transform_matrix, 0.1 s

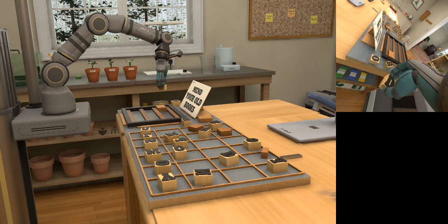R 502 4 95, 3 3 -100, -47 -88 -4, 29, tips 13 18 104, 17 60 105, 3 61 105. Base. Camera 222 -1319 297, 21 95 -23, 97 -23 -4
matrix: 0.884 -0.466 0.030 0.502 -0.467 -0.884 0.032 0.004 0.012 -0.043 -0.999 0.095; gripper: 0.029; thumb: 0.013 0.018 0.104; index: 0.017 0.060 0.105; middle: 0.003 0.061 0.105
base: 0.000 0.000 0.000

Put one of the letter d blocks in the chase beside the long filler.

matrix: 0.703 -0.710 0.047 0.458 -0.711 -0.702 0.044 0.012 0.002 -0.064 -0.998 0.095; gripper: 0.015; thumb: 0.014 0.031 0.102; index: 0.017 0.052 0.103; middle: 0.003 0.056 0.104
